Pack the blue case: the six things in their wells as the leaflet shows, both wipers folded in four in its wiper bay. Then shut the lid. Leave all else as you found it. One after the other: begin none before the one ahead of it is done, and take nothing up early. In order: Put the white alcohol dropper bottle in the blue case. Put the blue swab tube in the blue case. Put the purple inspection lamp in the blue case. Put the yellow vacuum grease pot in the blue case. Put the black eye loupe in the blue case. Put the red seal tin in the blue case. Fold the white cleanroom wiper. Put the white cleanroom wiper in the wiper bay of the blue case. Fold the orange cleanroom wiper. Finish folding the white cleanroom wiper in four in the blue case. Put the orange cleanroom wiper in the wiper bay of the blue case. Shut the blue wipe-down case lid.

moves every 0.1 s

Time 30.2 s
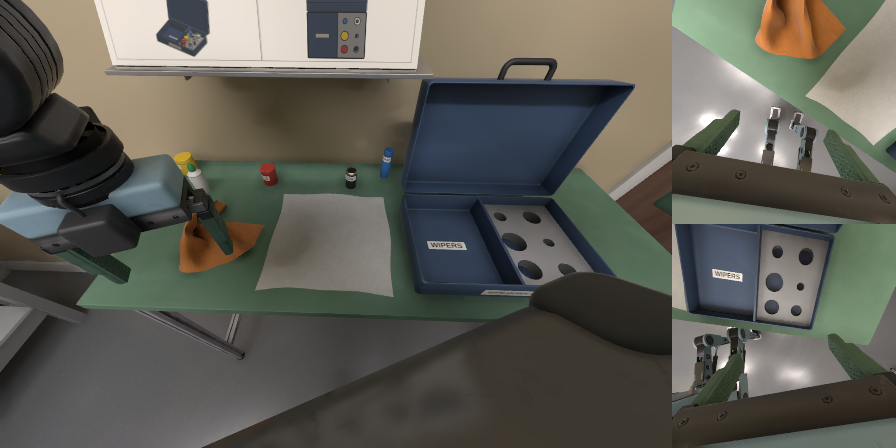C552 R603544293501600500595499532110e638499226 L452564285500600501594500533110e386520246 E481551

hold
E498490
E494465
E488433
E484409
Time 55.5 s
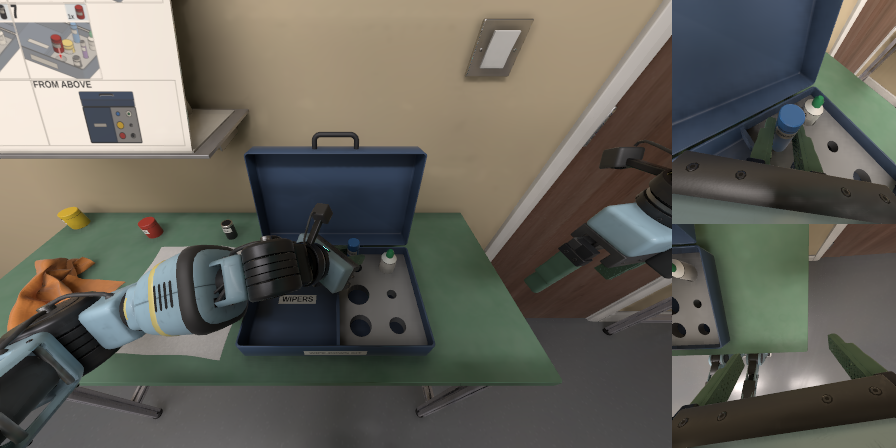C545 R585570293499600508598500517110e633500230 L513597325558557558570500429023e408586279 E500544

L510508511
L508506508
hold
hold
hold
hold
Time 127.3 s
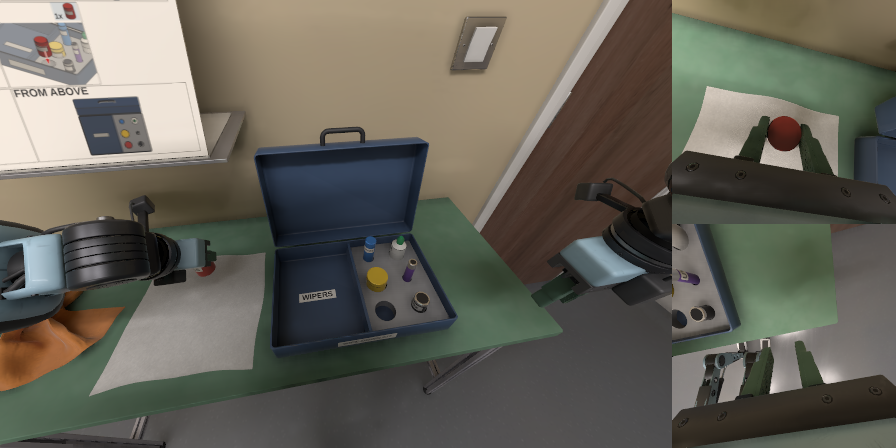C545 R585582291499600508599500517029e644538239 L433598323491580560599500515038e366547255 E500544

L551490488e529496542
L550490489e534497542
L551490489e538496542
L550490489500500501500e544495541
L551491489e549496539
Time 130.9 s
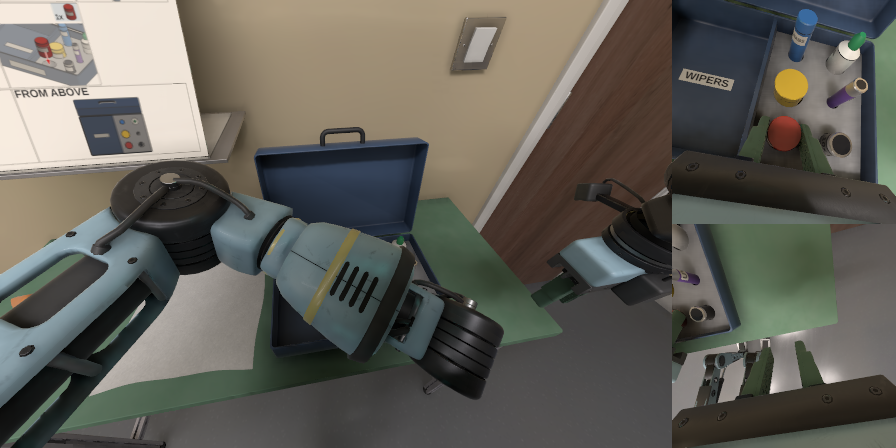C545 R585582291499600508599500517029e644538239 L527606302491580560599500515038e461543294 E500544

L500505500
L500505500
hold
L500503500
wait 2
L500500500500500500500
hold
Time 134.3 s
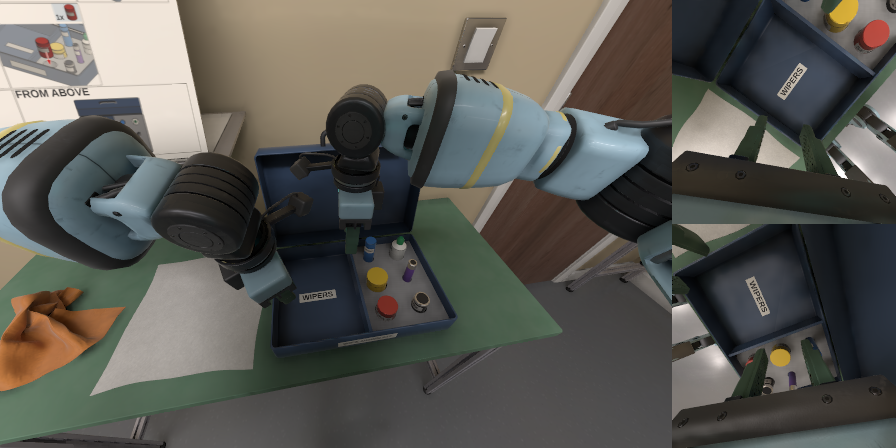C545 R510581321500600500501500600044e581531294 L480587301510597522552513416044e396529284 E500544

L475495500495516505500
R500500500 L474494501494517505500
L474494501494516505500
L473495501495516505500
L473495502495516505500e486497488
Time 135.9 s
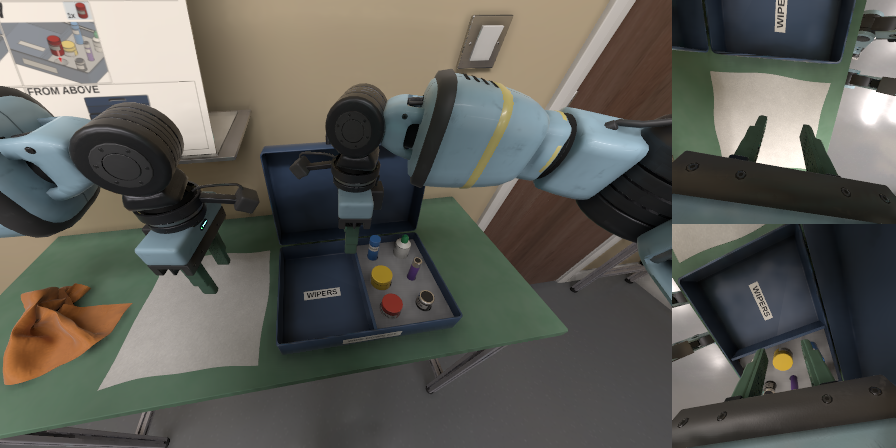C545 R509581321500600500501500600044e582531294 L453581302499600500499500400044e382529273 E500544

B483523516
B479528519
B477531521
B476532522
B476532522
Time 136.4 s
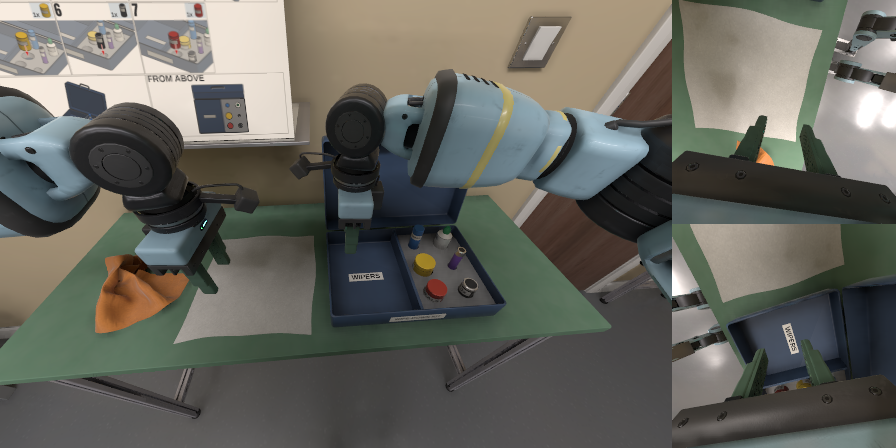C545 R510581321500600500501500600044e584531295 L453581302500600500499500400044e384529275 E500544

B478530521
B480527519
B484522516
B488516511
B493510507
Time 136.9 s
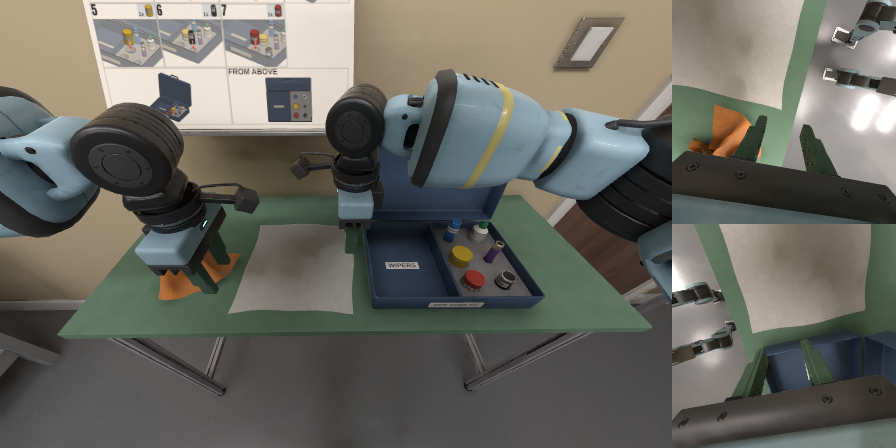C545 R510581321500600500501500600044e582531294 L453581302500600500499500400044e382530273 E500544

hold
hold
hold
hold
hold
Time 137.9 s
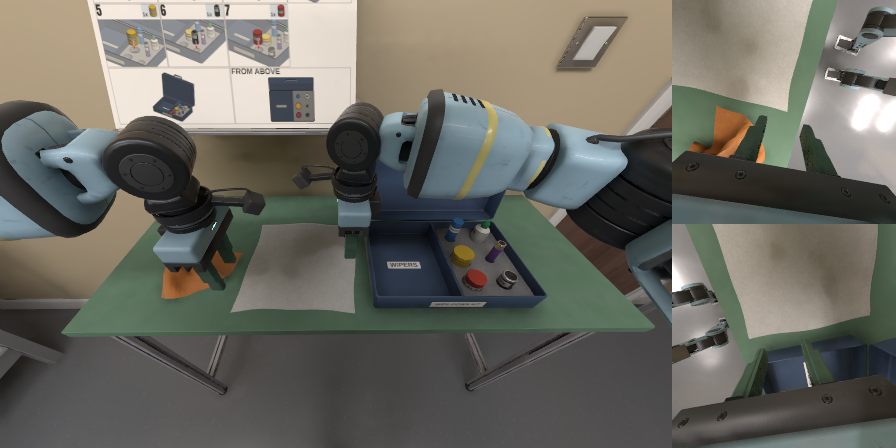C545 R510588324500600500501500600044e581534295 L453587307499600500499500400044e383532274 E500544

R499543513500499500500 L500532533
R499543518e494521502 L500534535500499500500
R500538522e490517502 L500532536e514513513
R500527521 L500529538e516510513
R500516518 L500525538
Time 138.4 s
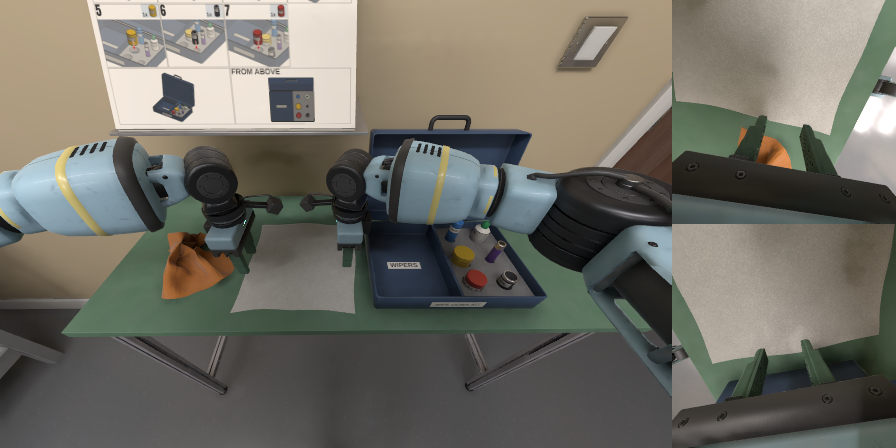C545 R509608334500600499500501600044e576545296 L453605327499600499500499400044e390540281 E500544

R500507510 L500519531501499499500
R500502503 L500512522
L500505512501500500500
hold
hold
hold
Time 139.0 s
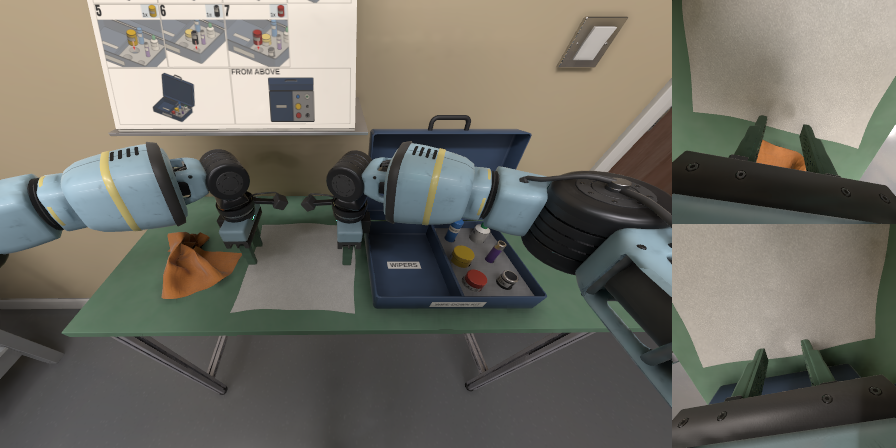C545 R509609335500600500500500600044e575547296 L453609335500600500501500400044e395544285 E500544

R500501500 L499502500
R503509499 L497510500
R506518497 L495519499499501500500
R505521497 L496521499
R502519499 L498519500
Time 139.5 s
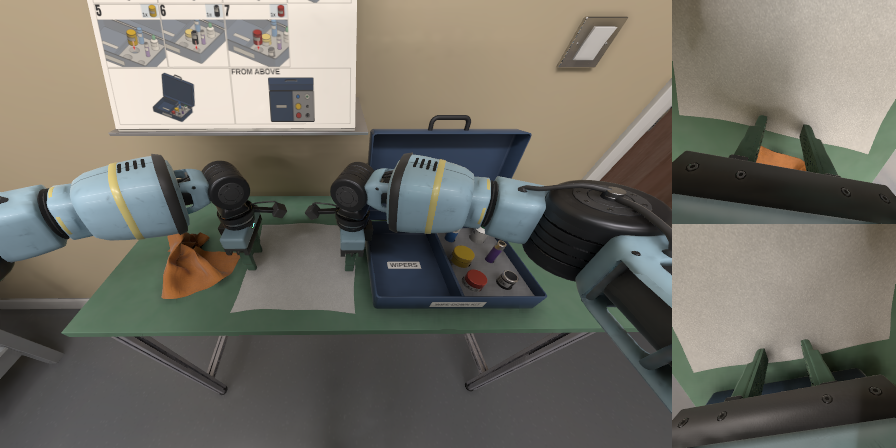C545 R511615335500600500500500600044e576550296 L452616335500600499500499400044e395547285 E500544

R502516499 L499514500
R501514499
R501511499 L499511500
R501509499499500500500 L499510499
hold
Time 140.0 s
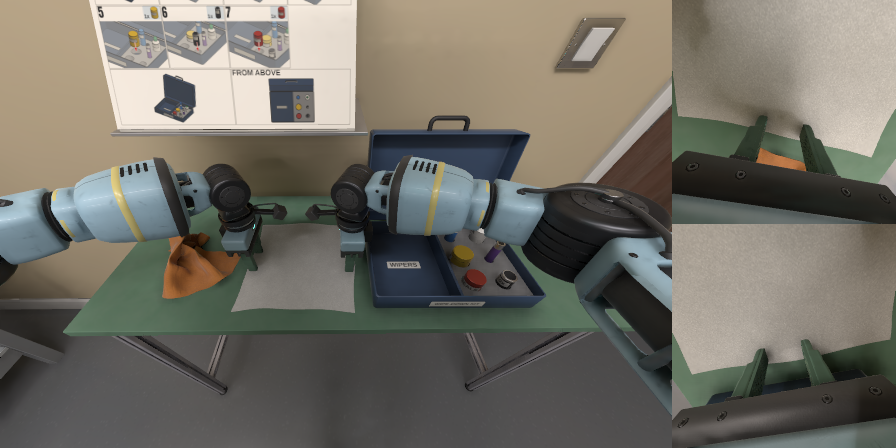C545 R511615335500600501500499600044e577550297 L452616336500600501500501400044e395548285 E500544

hold
R501509500499500500493 L499509500498500500493
R501508500 L499508500
R501507500499500500493 L499507499499500500493
hold
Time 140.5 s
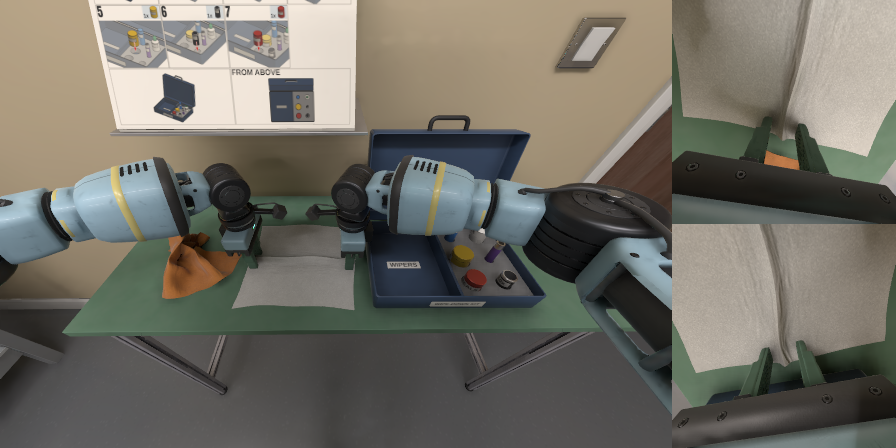C545 R511615335500600501500499600031e577550296 L452616336500600501500501400031e394547285 E500544

R501506500499500500493 L499507499498500500493
hold
R501506500499500500493 L499507499499500500493
hold
R501507500499500500493 L499506498499500500493
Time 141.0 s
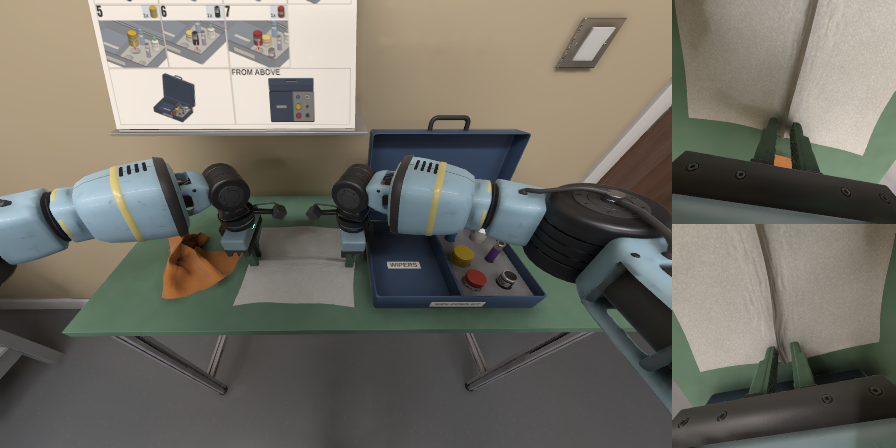C545 R511615335499600500500500600018e577550296 L452616336500600500500500400018e394548285 E500544

L499507498
R501507499499500499496 L499507499499500500496
hold
R501506500499500500497 L499507500499500500497
hold
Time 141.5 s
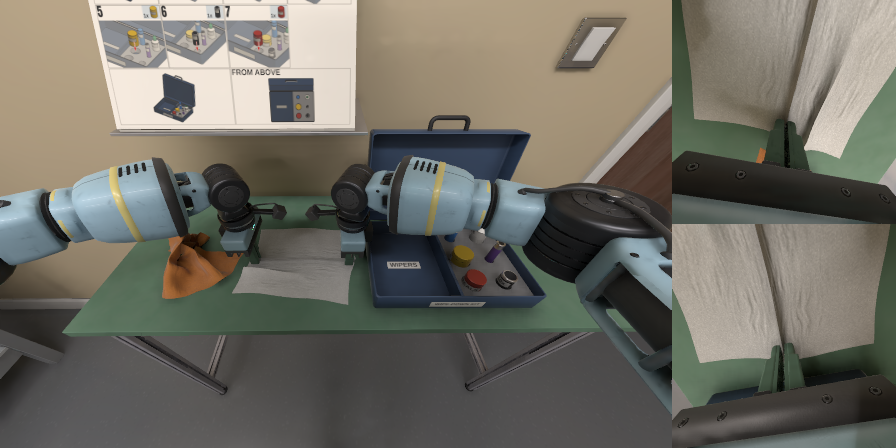C545 R511615335500600500500500600004e577550296 L452616335500600500500500400003e394548285 E500544

R501507500499501500497
hold
L499507500499500500497
hold
hold
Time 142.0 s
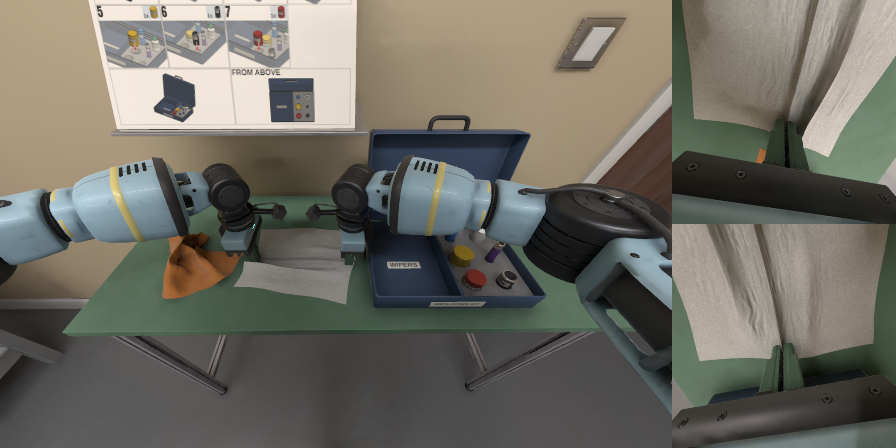C545 R511615335499600500500500600003e577551296 L452616336501600500500500400002e394548285 E500544

R501493497501500499504 L499493495501500501504
R501478492503500499500 L499478490503500501500
R500464485504500499500 L500464484504500501500
R499460476503500499500 L501461476503500500500
R500463470500500500500e512476497 L500463469
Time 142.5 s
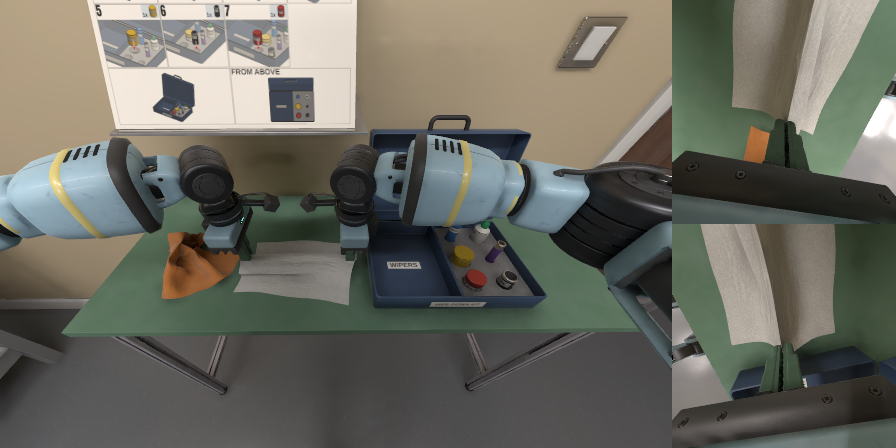C545 R511600326500600506500494600002e581543295 L452601326500600506500506400002e389542281 E500544

R500467467498500500500e510479497 L499467465498500500500e486482487
R500469465497500500500e508483497 L500469464e489483488
R500469463497499500500e504490498 L500469463497500501500e490484489
R500470463497499499500e505484497 L499470462496500501500e491485489
R500471462497500499500 L499471461
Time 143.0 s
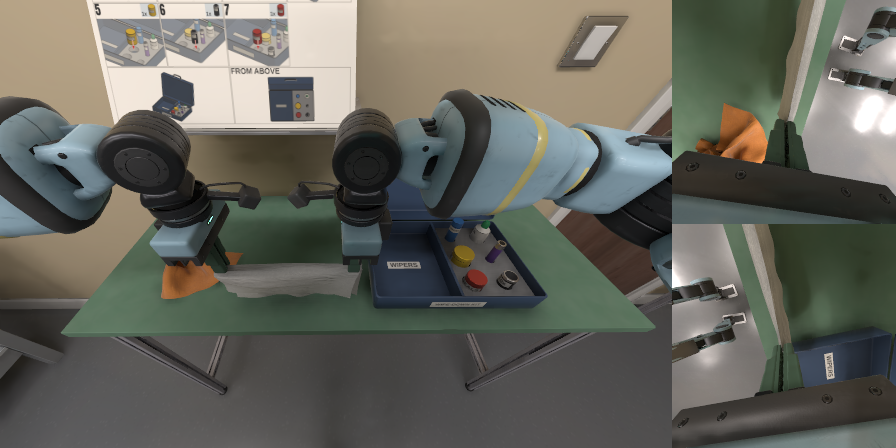C545 R511582306500600502500498600002e586533293 L452583306499600502500502400002e382532274 E500544

R500477460497500500500 L499477458497500500500
R500486457 L500486456
R501503458e502497499 L500503458
R501519463499500499500e499503501 L500519462
R500534476e497513504 L500534476
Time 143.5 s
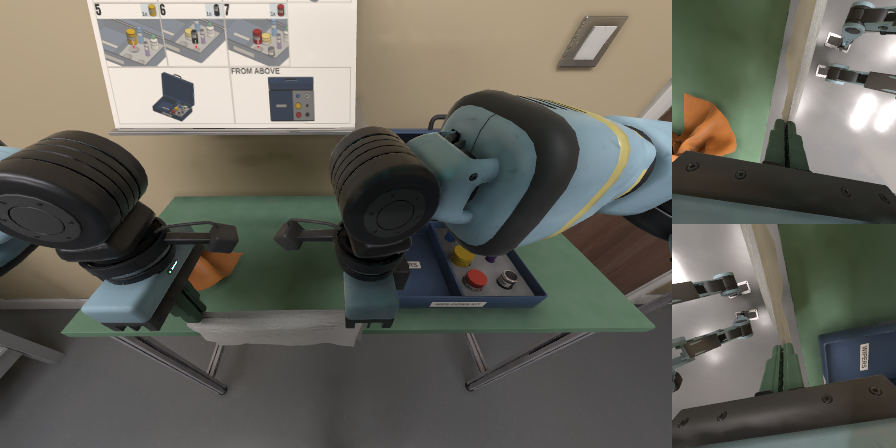C545 R511583285501600500499500600002e587529293 L452584284500600500500500400002e376531268 E500544

R500544492e498523504 L500543491498499500500e497510500
R500546507e500527503 L500545506e501518506
R500543518e501525502 L500543518500500500500
R499534531e502520501 L500534531
R499523542e499514501 L500522542
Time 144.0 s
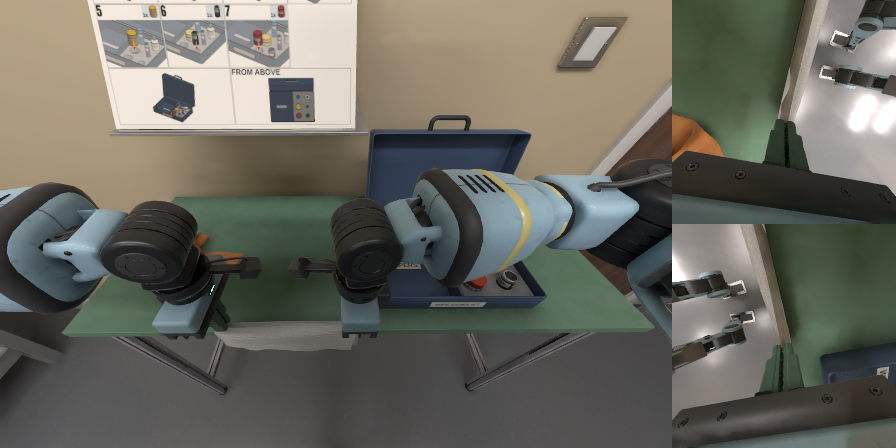C545 R510604293501600499500501600002e587542294 L452605293500600499500499400002e378541270 E500544

R500516547e498509501 L500515547
R500512548e496506501 L500511548
R499511549e492506502 L500509548
R499511548e488508503 L500510547
R500511543e489507502 L500511542
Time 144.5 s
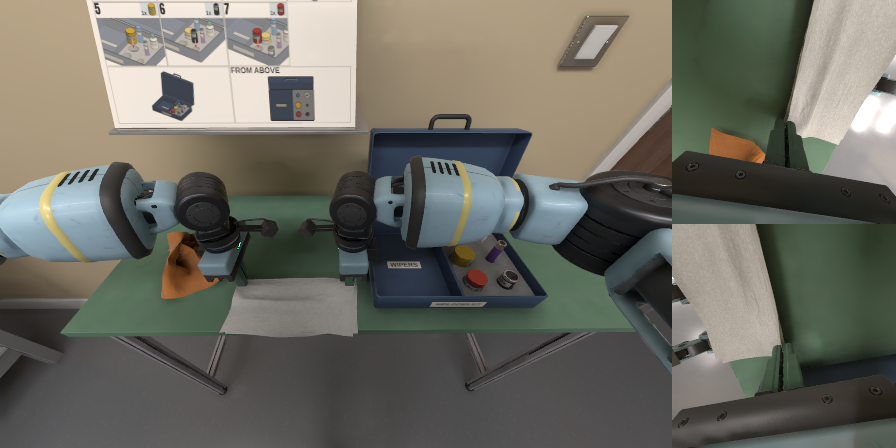C545 R510609319501600498500502600002e583546295 L451610318499600498500498400002e386543278 E500544

R500511536e488506502 L500511536
R500512529e488507502 L500512528
R499511523e491507501 L500511522
R499506513e496503500 L500506513
R500503504 L500503504
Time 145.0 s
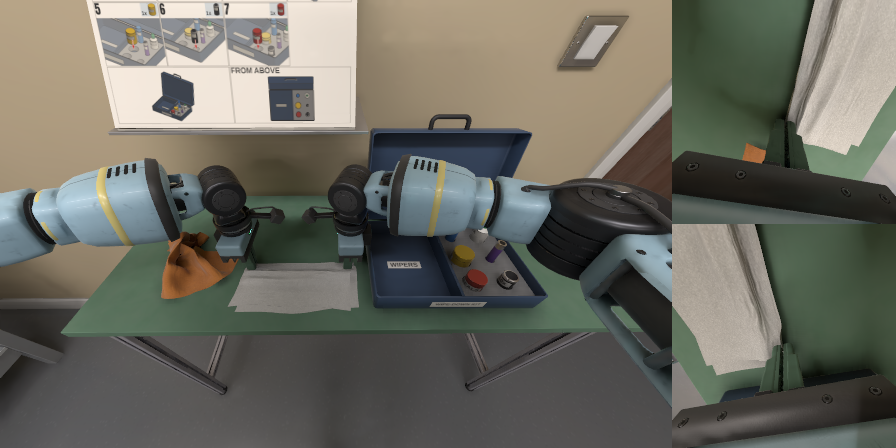C545 R510614331501600499499501600002e577549296 L451615330499600499500499400003e392546283 E500544

hold
hold
R501502500500500500514 L500502500500500500514
hold
hold
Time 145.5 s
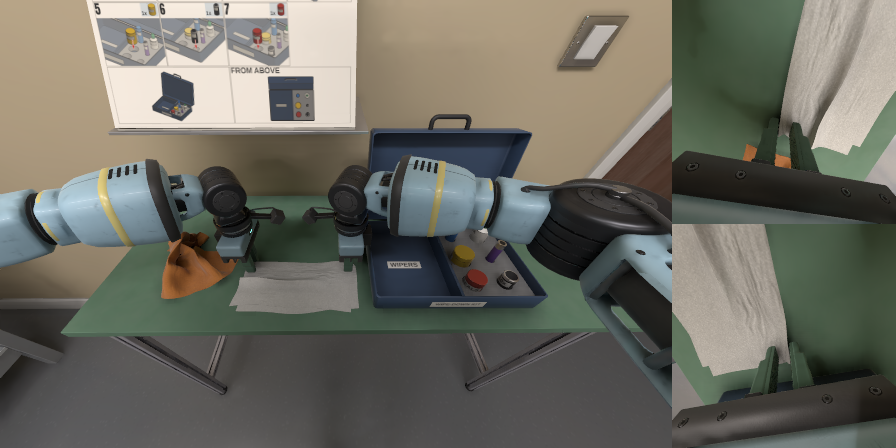C545 R510614331501600499499501600016e577549296 L451615330499600499500499400017e392546283 E500544

hold
hold
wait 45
R500498500 L500498500500500500514
R499488499500500501500 L502487500500500498500
R495479496500500502514 L506478500500500496500
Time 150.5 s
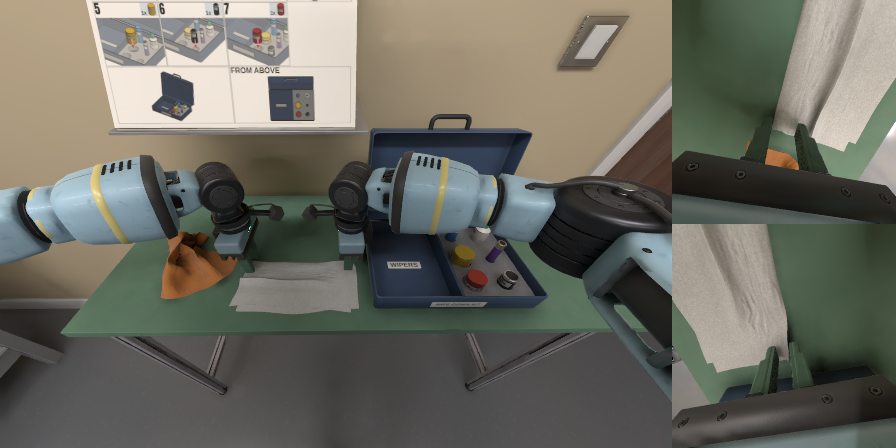C545 R510611330500600499499501600016e578548296 L452611330502600499500499400031e392546283 E500544

R483482486500500505500 L516483499501500491500
R471492475500500508500 L525493498501500485500
R464498470500500510500e497504500 L528499498500500483500
R462500469500500511500e496506500 L529500498500499482500
R463500469500500511500e495509500 L529499498500499482500
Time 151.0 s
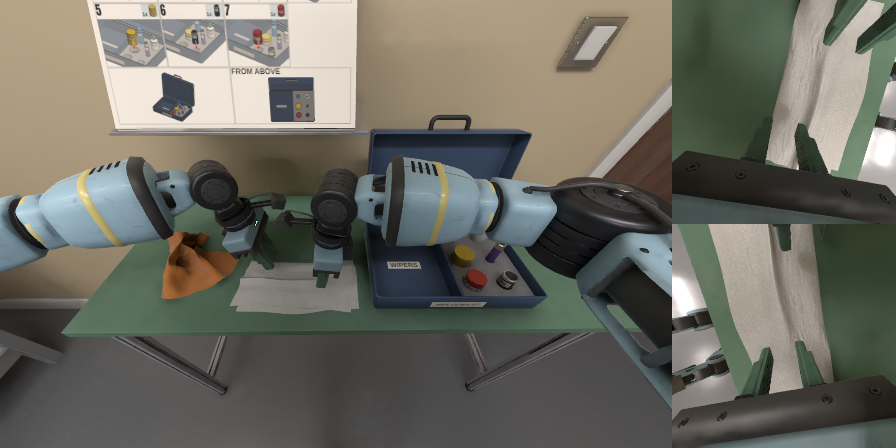C545 R493608316483599500499500600030e576548296 L466609329530596500501499400031e390549281 E500544

R464500468500500511500e494510500 L528499498500500483500
R465499470500500511500e492509500 L526499499501500484500
R468500473499500510500e492509500 L521499499501500487500
R476500480499500507500e493507500 L511499499500500492500
R485499487500500505500e495505500 L504500500
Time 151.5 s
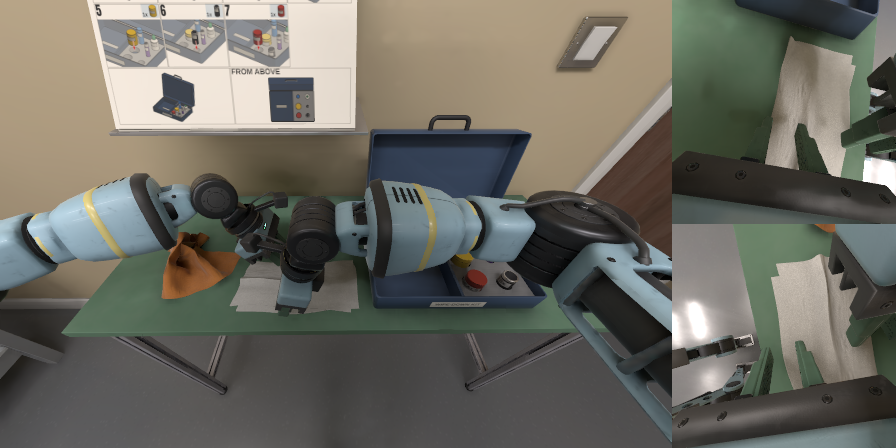C545 R476608303467594500499500600030e571553296 L477608329550586500500500400031e389555280 E500544

R493499494e498502500 L500500500
Re500501500
hold
hold
R500505503501500500510 L500505503
R499513508502500500500 L500513508498500500500
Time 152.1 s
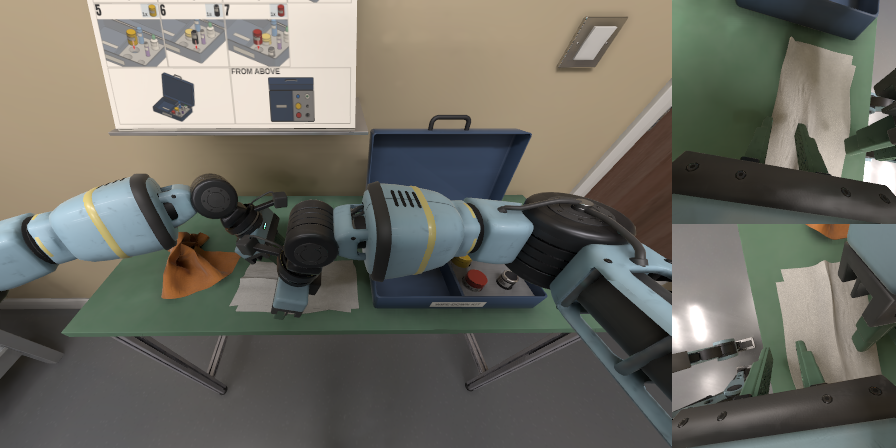C545 R475608302465594500499499600038e571554296 L476609329550586500501500400031e389555280 E500544

R499518509 L500518509497500500500
R500518506501500500500 L500518506
R500514502 L500514502
R500508500 L500509500
R500507503 L500508498
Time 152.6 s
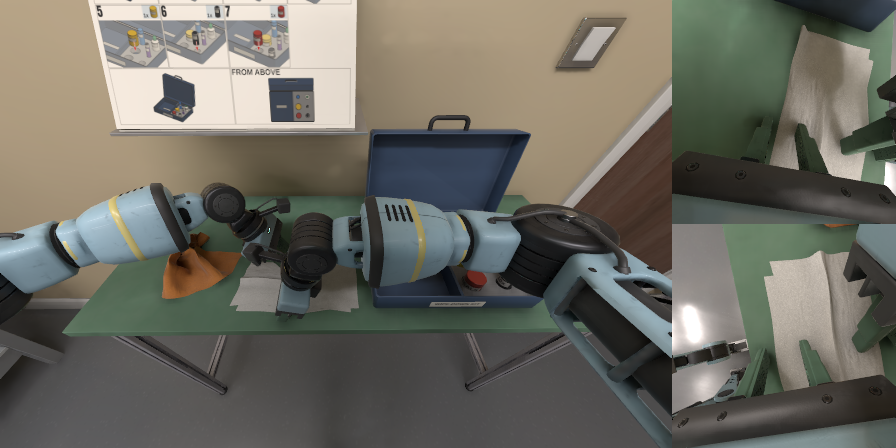C545 R475615305465594503499497600041e570558296 L476615332551586498501498400031e391559282 E500544

R500506508 L500507495
R501505511499501499493 L500506492499500501493
R501504510 L500506492
R501504507499500499493 L500505494
L500505497500500501493
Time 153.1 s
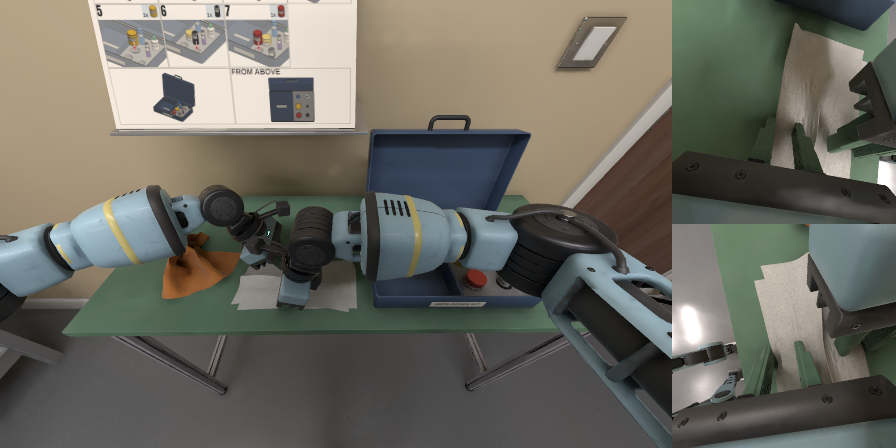C545 R475615309465594503500497600028e570558296 L477615329551586498501497400023e390559281 E500544

R501504501499500500493
L499505500500500500494
R501504500499500499493
L499505500500500501496
R500504500499500499494
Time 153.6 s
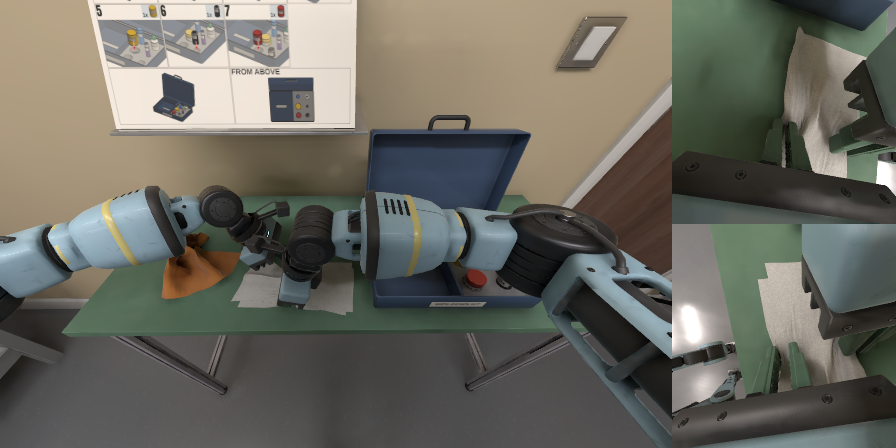C545 R475615309465594503499497600014e570558296 L477615329551586498501497400006e390559280 E500544

L500505499500500501497
R500505500500500500497
hold
R501504500499500499497
L499505500499500500497
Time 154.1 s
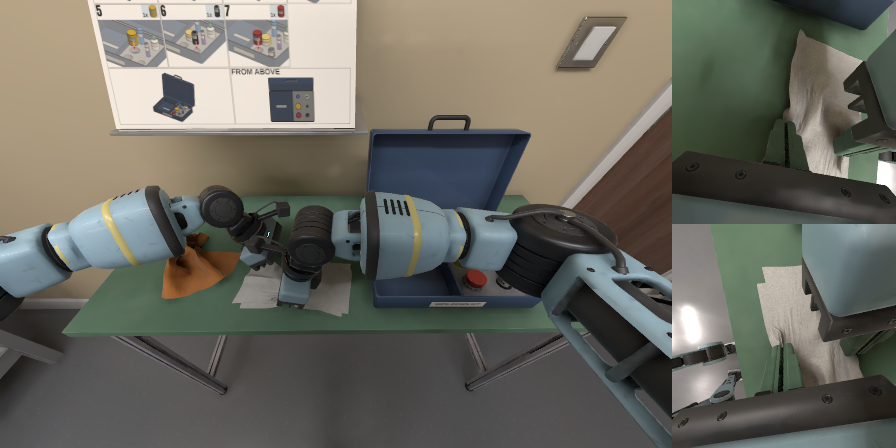C545 R475614309465594503499497600002e569558296 L477615329550586498501498400002e390559280 E500544

L499505500499500500504
R501504500500501500504
L499505499500500501500
hold
R501504500499500499500
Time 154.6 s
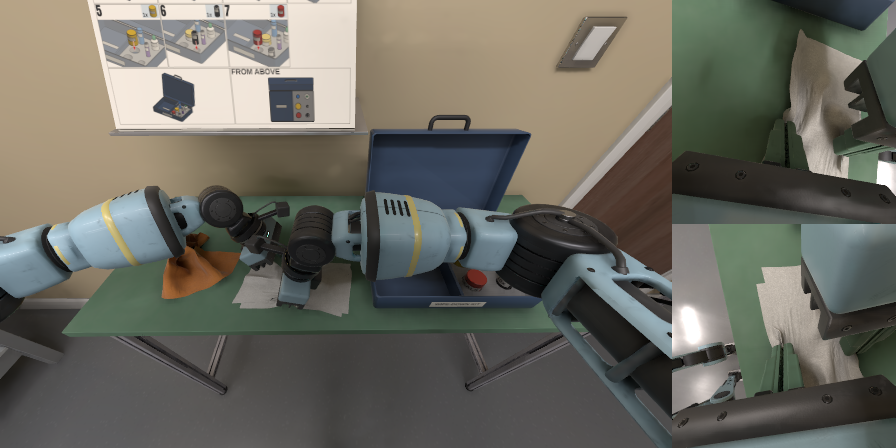C545 R475614309465594503500497600002e570558296 L477615329551586498501498400002e390559280 E500544

hold
hold
R502495500 L500496500501500501500
R502486500500500499500 L500488500502500501500
R502477500 L502478500504500501500
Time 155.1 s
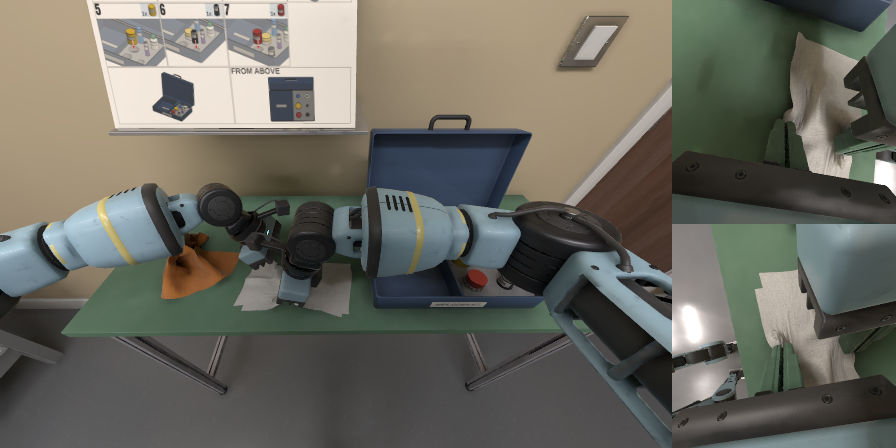C545 R475613309466594502500497600002e570556296 L477613328550587499501498400002e389558280 E500544

R502475499501499500500 L502475500504500501500
R502479499 L501479500503500501500
R501486500501500499500 L500486500503500500500
R501493500 L500493501
R500497499
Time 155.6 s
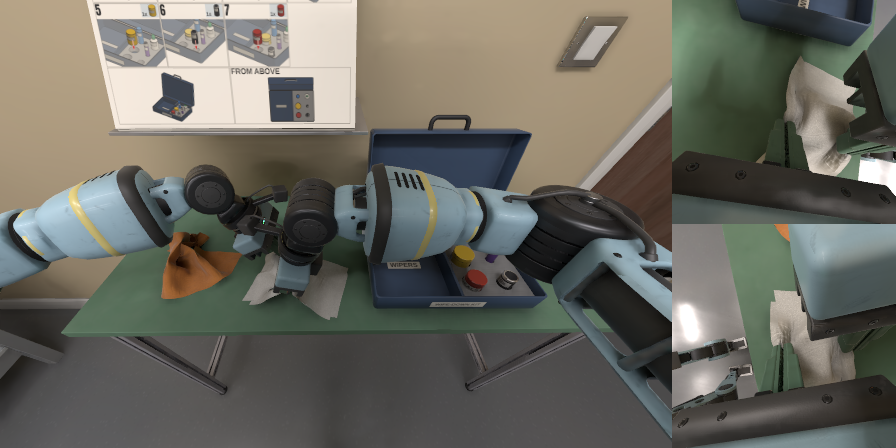C545 R476602309467594504499495600002e571551296 L477603329549587505501505400002e388554279 E500544

hold
hold
L500500500
hold
R500493501501500500500 L501492501501500500500
R502480502503500501500 L503479502503500500500e499487501
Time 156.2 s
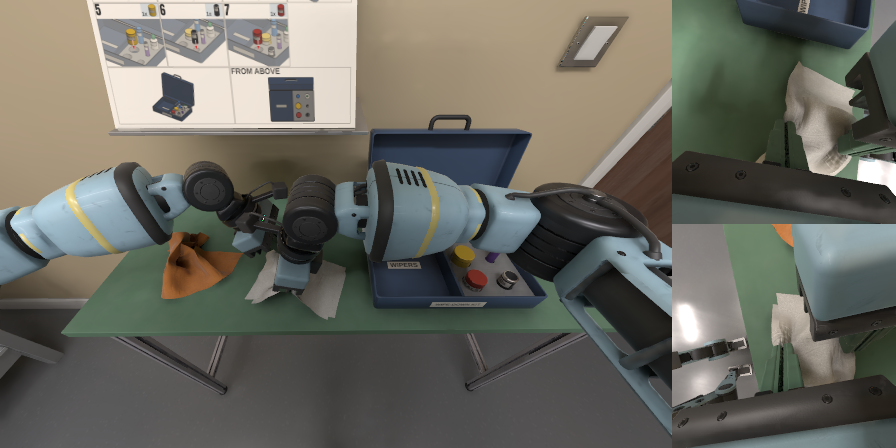C545 R476599309466594505499494600002e571551296 L478600329549587506501506400002e388553279 E500544

R504468503505500501500e507478500 L505467502505500500500
R505461504506500500500 L506460503506500500500
R506459505506500500500 L507458505506501500500
R508460506506500500500 L508460506506501500500
R514468507506500500500 L515468507506500500500
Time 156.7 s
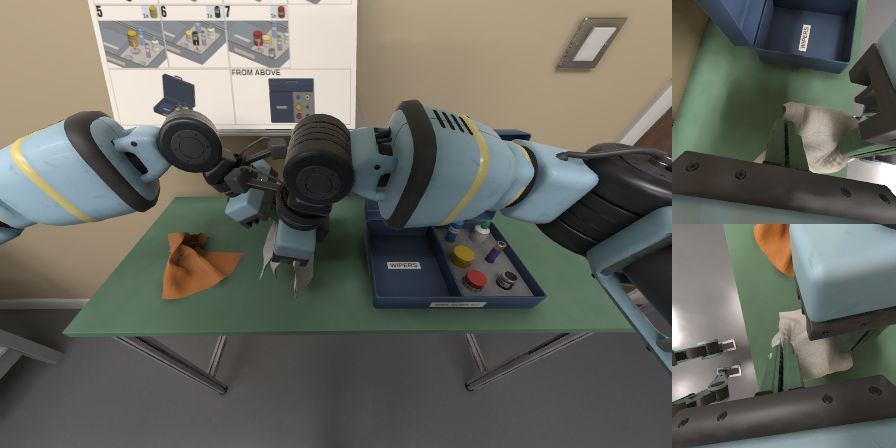C545 R480579312466592516499483598002e574539296 L482579332550586515500517402002e390544281 E500544

R524483508504500500500 L525482508504500500500
R531499508502500500500e529500495 L530498508503500500500
R532511507501500500500e531505494 L531512507e523503514
R530518505e530510493 L531519506e522504512
R531520505e530513491 L531520506e525506513
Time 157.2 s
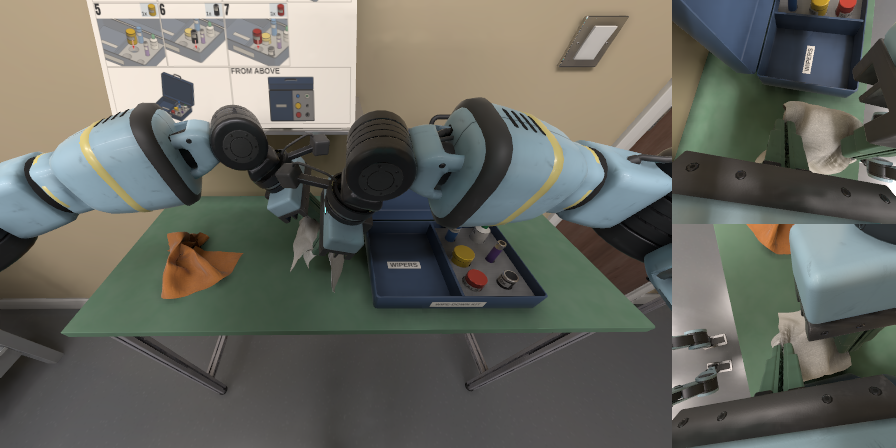C545 R496581315466592519499479598002e589539293 L498581335550585518500521402002e401542288 E500544

R534523506e532515489 L533523506e528509513
R536525507e533515487 L536525506e530511512
R539524506e534514484 L539523506e535511512
R540522504e535513481 L540522504e537510511
R542517503e535510478 L542517502e538508509
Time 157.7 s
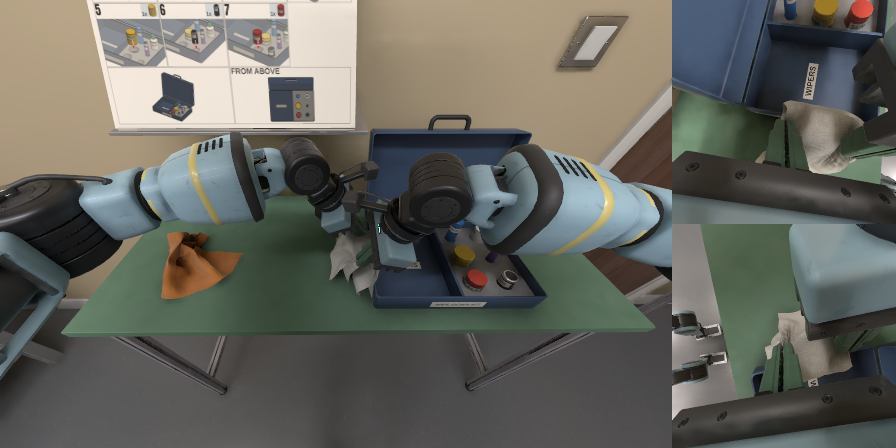C545 R517594318466592519499479598002e608546285 L519594338549585518500521402002e420548295 E500544

R543513501e535507476 L543513501e540506507
R544511500e534504473 L544510501e541505505
R544509501 L544508500e542504502
R543509501 L543509500e543504500
R540512500 L540513501e540507497
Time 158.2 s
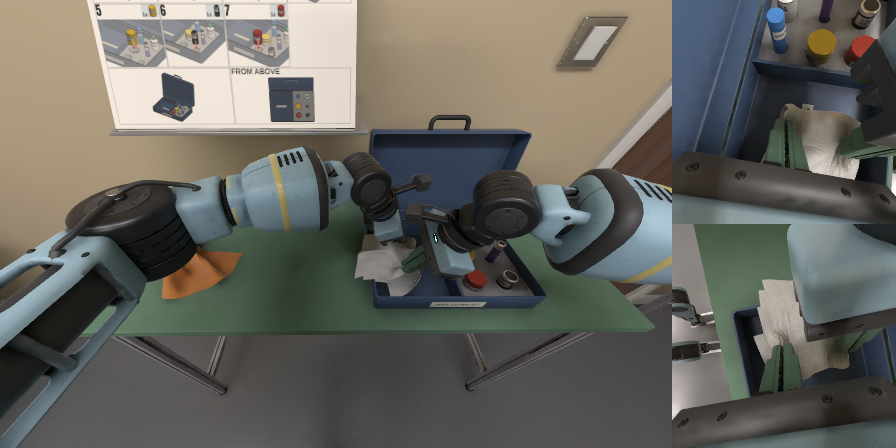C545 R542600318466592519499480598002e625549271 L543600338549585518500521402002e443550297 E500544

R533516500 L533516501e535509496
R525518501 L524518500e526511495
R517519501 L517518500e519510495
R512518501501500500500 L513518501e515509495
R509514500 L508514500
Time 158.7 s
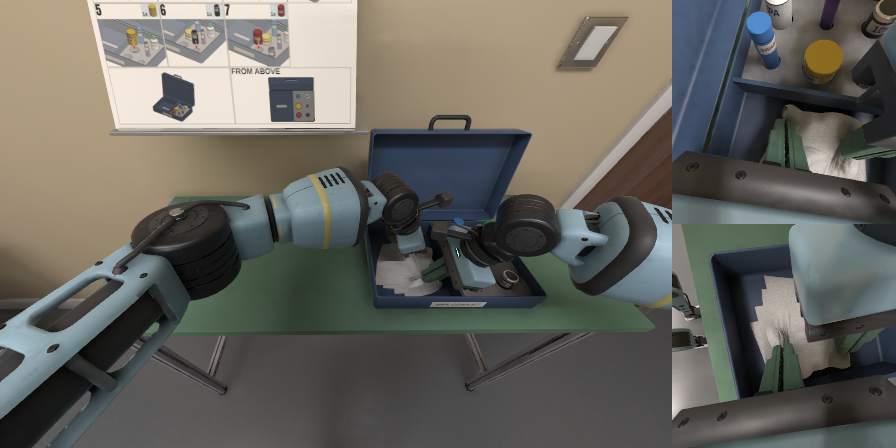C545 R552609318466592519499480598002e633552262 L554609338550585518500521402002e458556294 E500544

R504506500 L504506500
hold
L499500500
hold
L500500500500500500514
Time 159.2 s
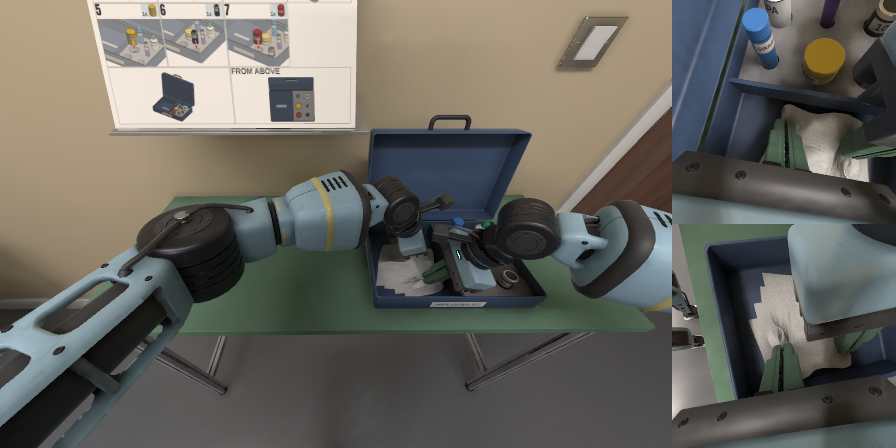C545 R553610318466592519499479598002e633553261 L555610338550585518500521402002e459557294 E500544

hold
hold
hold
L500492500
L500478501
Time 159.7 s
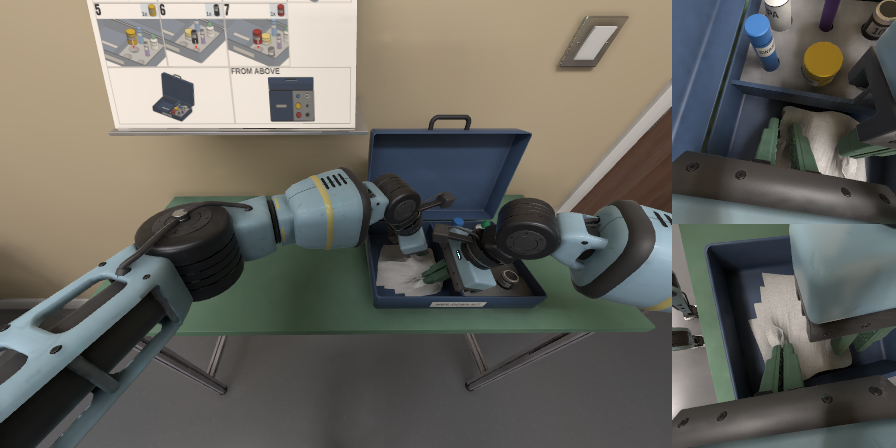C545 R553610318466592519499479598002e633553261 L555608338550585518500521402016e458556294 E500544

R500500500500500500514 L496468501499499500526
L489465499499499502500
R500492500 L475470494498499504500e478477506
R500478501 L459482488496497506500e463480506
R496468503500499499526 L449491485495496507500e457485505
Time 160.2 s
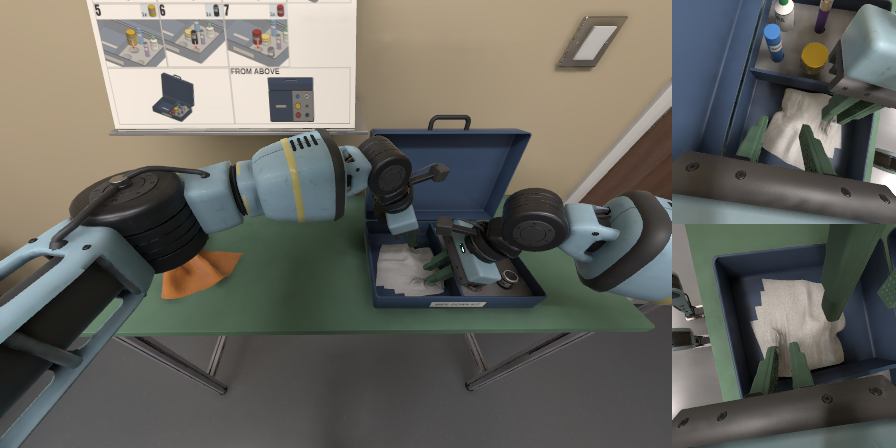C545 R553604319466592519499479598023e633551261 L541593335543589517503517402042e448546297 E500544

R489464505500498498500 L446493483495497508500
R477471506499495495500 L446493483495497509500
R462483508498491491500 L446492483495496509500
R451491510498488489500e451487547 L445493483495496509500e460487495
R449494510499487488500e445485544 L445493483495497509500e462486493
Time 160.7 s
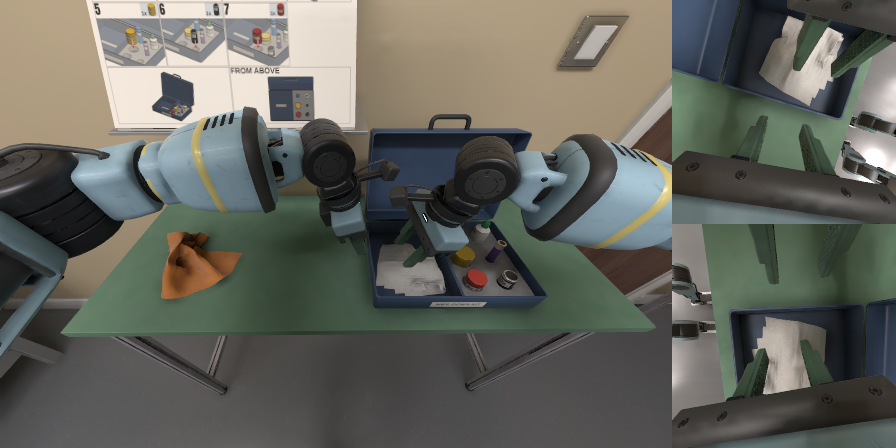C545 R535592323477596512481483597042e618545277 L512589326528595512508510401042e425539296 E500544

R450493510499487488500e441486539 L446493483495497509500e462488490
R450493509499488488500e438487533 L446493482495496508500e463490488
R450493510499488488500e435487527 L446492483495496509500e465491486
R450493510499487488500e433488520 L446493483495497509500e466491485
R451493510499488489500e431489514 L448493484495497508500e467492485
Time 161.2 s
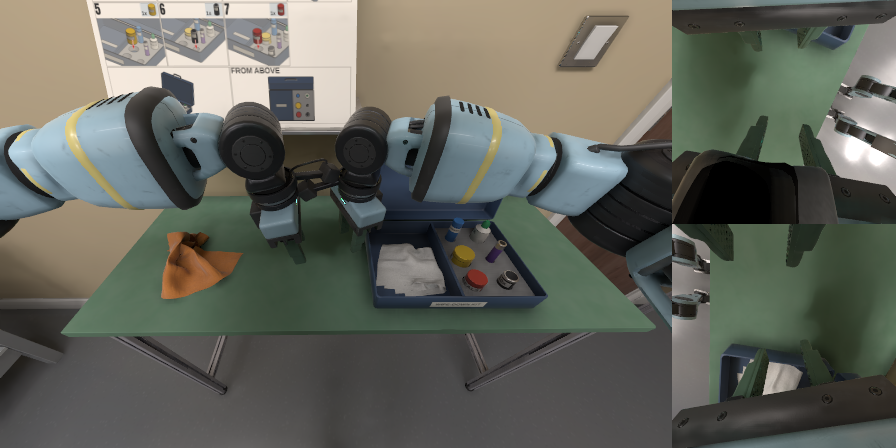C545 R507588329498600506456493589042e583537295 L482584317512599505514503401042e405533289 E500544

R453493510499489490500e432490507 L451493484495496508500e471492483
R461494508500490492500 L462494487496497506500
R474496505500493494500 L476496492497499504500
R487498503500497497500 L489498496
hold
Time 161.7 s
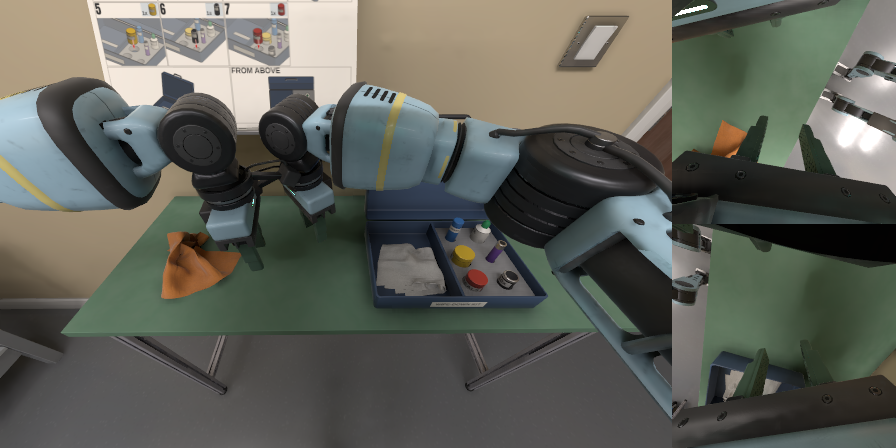C545 R492586332509599505444501583042e557534296 L467582312504600500517500401042e394531282 E500544

R500500501 L500500500
hold
hold
B500501500
B500505500
L500500500500499500500 B500510500
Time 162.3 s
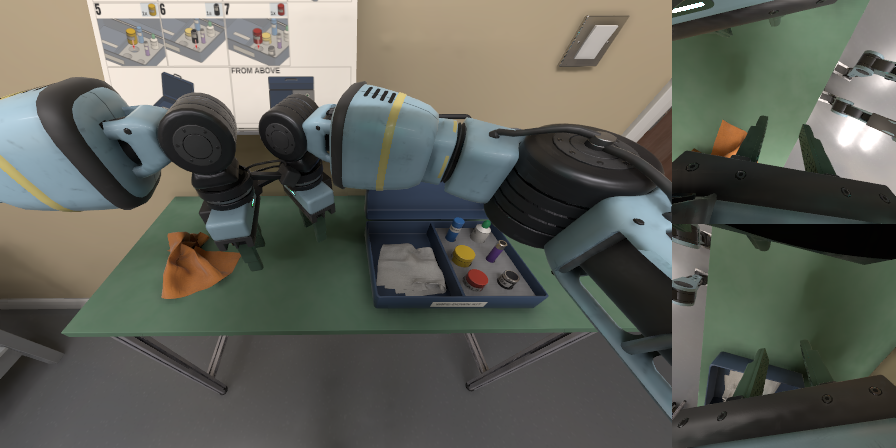C545 R492586332508600505445500583042e556534296 L467582312504600500517500401042e393531282 E500544

B499515500
B499520501
L499500500 B499525501
B499529500
B499532500
